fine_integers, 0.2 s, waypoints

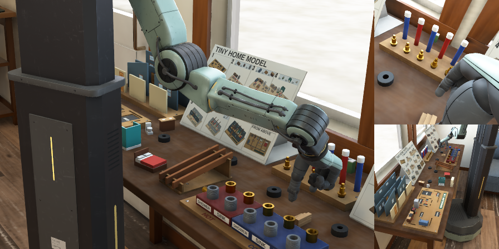R 138 -500 66, 6 26 -96, 94 -33 -3, 37, tips 19 18 149, 20 95 150, 8 53 90, -13 48 80. Base. Camera -1121 -893 721, 81 46 -36, 50 -87 2
13835,-49953,6592,-24038,-17067,-3005,3652,1921,1800,14855,1954,9460,15000,777,5264,8980,-1345,4838,8029,0,0,0

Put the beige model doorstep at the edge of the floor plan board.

13013,-50991,4354,-24095,-17081,-2865,3642,1921,1791,14854,1951,9478,15001,777,5272,8982,-1344,4838,8040,1,1,3
